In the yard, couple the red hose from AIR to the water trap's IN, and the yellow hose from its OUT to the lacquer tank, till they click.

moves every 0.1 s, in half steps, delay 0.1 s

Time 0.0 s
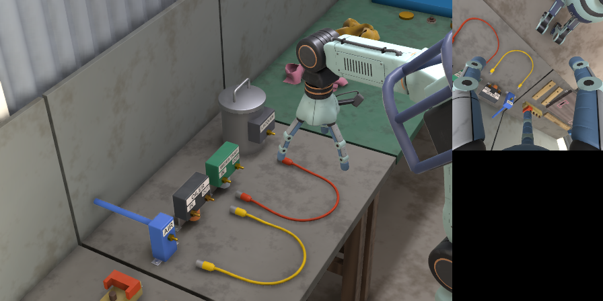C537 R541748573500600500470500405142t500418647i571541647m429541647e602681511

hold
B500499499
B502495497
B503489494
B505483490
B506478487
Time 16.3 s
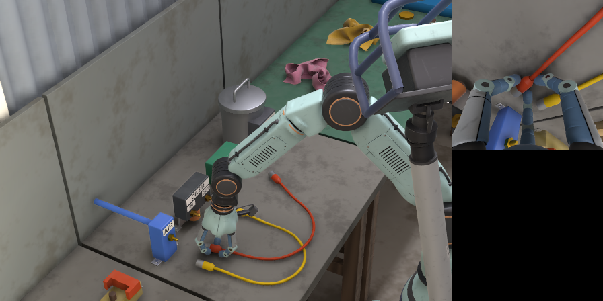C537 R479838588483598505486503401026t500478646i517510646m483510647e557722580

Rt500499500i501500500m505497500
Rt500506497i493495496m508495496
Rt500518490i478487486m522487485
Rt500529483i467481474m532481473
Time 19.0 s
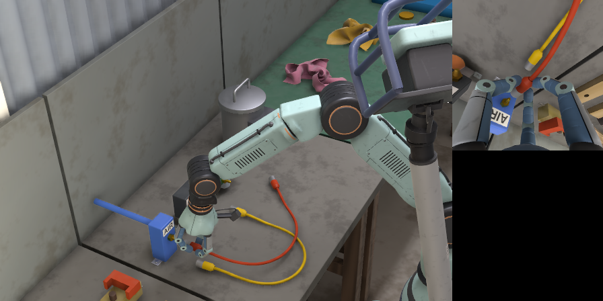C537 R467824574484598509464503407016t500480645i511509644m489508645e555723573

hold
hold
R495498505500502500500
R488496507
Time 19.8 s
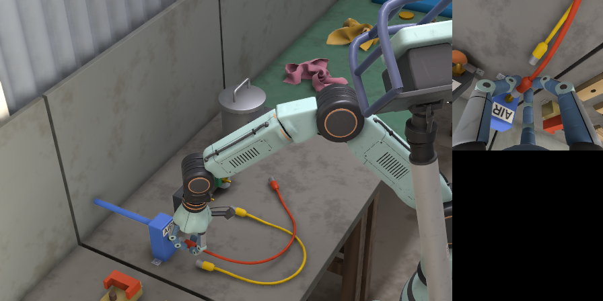C537 R464823576484598510462503407016t500480645i511509644m489508645e553725573

R485500509
R487500509
R485500509
R483500510
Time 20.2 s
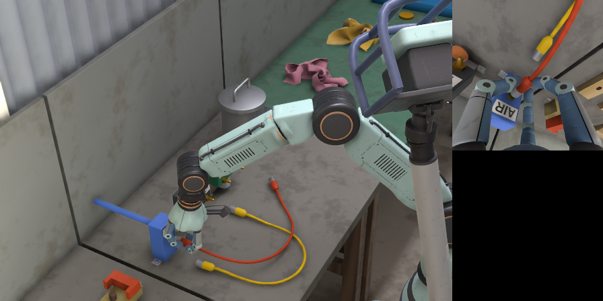C537 R461823578485598510463503407016t500480645i512509644m489508644e551727574

R483500512
R481498512
R481500512
R481500512
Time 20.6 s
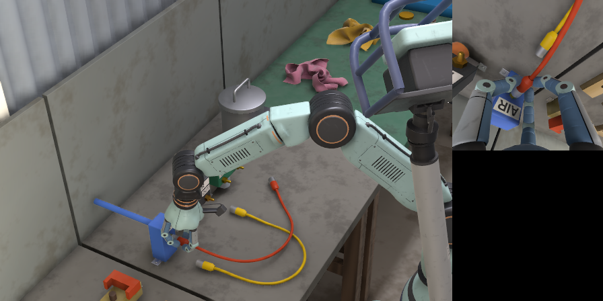C537 R459823579485598509462503407016t500480645i513509645m491509644e549729574

R481500512
hold
hold
R490500506
R498500500
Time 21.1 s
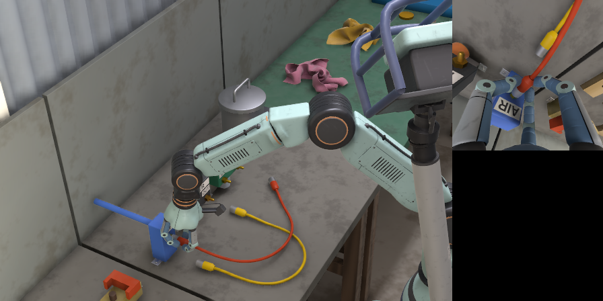C537 R459823579486599509462503408016t500481645i514509645m491509644e548730574

R502500499
R505500497
hold
hold
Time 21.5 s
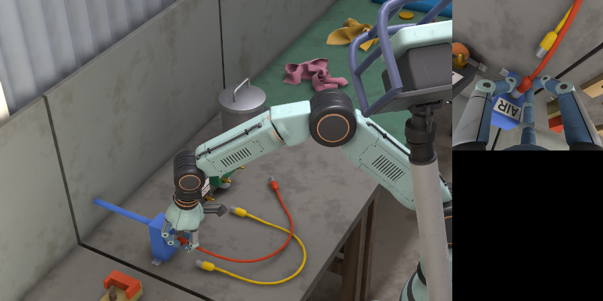C537 R459823579485598510462503408016t500480645i512509644m490509644e549728574

R500498500t500523488i476484482m524484481
Rt500508497i491494495m509494495
R500496500t500499500i501500500m499500500
Rt500497500i502502500m497501500
R504492499t500496500i504502500m496502500
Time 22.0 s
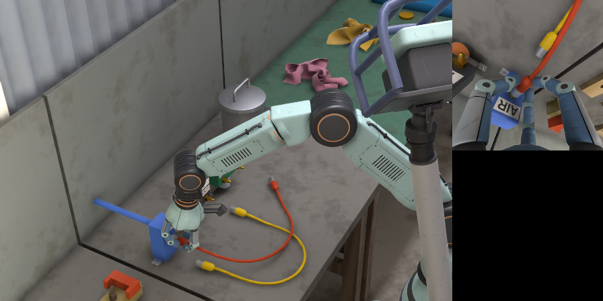C537 R459823579484598510462503407020t500478646i514510645m489510645e549728574

R509486496t500483500i517509501m480510501
R520472495500502500500t500484500i518508501m479510501
R535460500500504500500t500490500i514507501m484507501
R560458533500508500500
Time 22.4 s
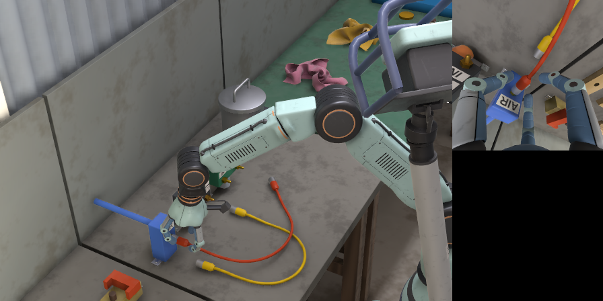C537 R463818578484598510461503408052t500463646i528517646m472518646e552725574

R577468571498514500500
R582482594498520500500
R576496599500526498500
R574502603500528498500
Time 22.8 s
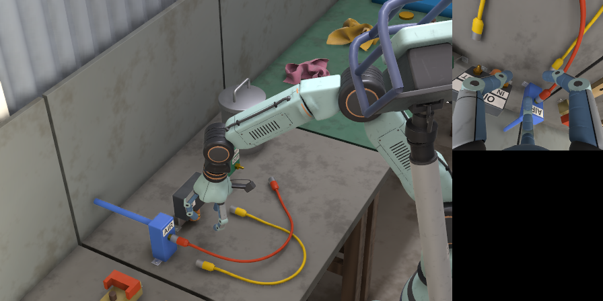C537 R479812594485598511451502413057t500463646i531519646m469519646e565715578

R575502605500528498500
R575500605500530498500
R574502603500530498500
R574502603500528498500
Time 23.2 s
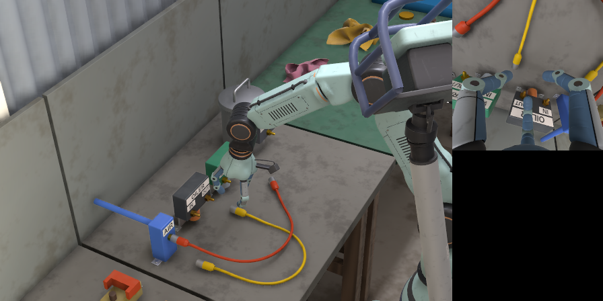C537 R495813617488598513433502426057t500463646i531519646m468519646e574711583

R573502605500528498500
R573510605500530498500
R571522598500528498500
R559538585502524499500
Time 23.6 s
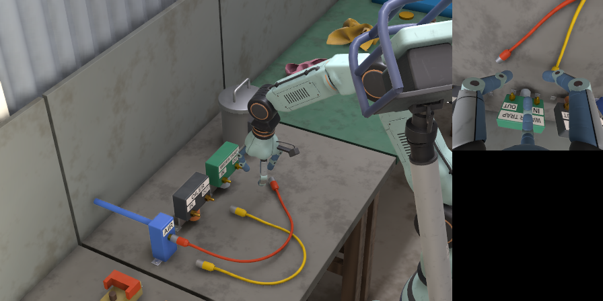C537 R511815640492599515418502443057t500463646i531519646m468519646e579710588

R544550564502520499500
R527546540502516499500
R514532520500512500500
R504514507500506500500
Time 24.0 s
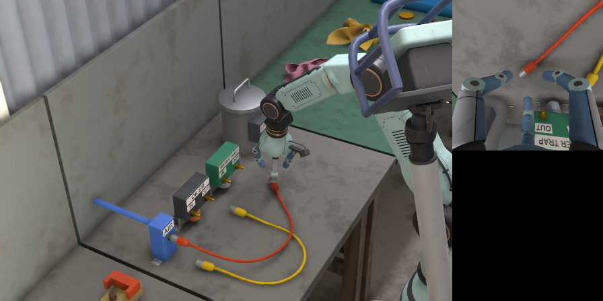C537 R520824652495599516411503455057t500463646i531519646m468519646e577713594

R502506500
hold
hold
R497516497500502500500t500504500i497498500m503498500
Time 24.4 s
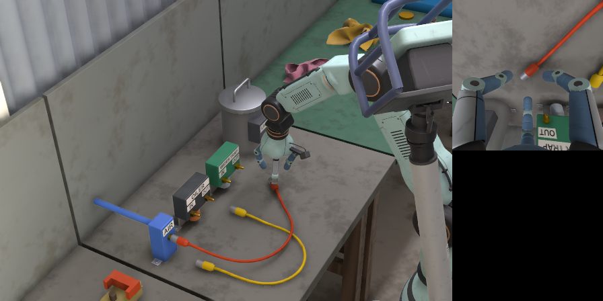C537 R520825652495599516410503456057t500463646i531519646m468519646e576714595

R493534494500504500500
R494542492500504500500t500504500
R496542493t500504500i497498500m503498500
R497534497t500504500i497498500m503498500
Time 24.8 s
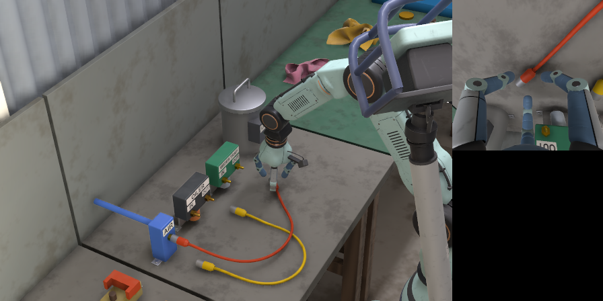C537 R519832651496599516409503458050t500467646i529517646m471517646e574716597

R500524500t500504500
R500514500t500504500i497498500m503498500
R500506500t500504501i497498501m503498501
R500504500t500504501i497498501m503498501
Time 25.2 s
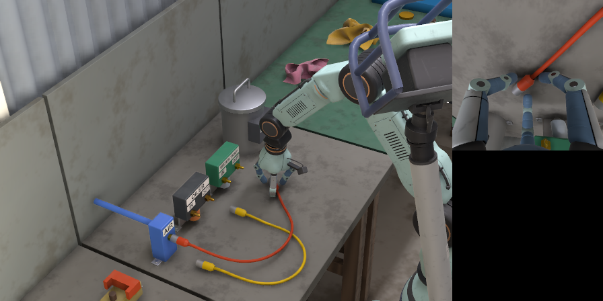C537 R519837651495599516409503458042t500472646i525515646m474515646e571718598

Rt500505500i497498500m503498500
Rt500506500i496497500m505497500
R500502500t500506500i496497500m505497500
Rt500505500i496498500
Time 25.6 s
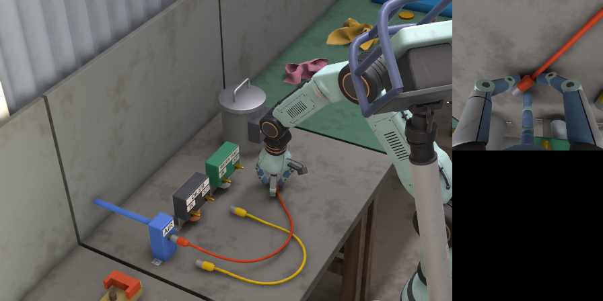C537 R519837651495599516409503458032t500478647i522513646m478513647e571718599

Rt500506500i496498500m505497500
Rt500500499i496497500m505497500
Rt500500499i495497500m501499500
Rt500509496i491494496m509494495
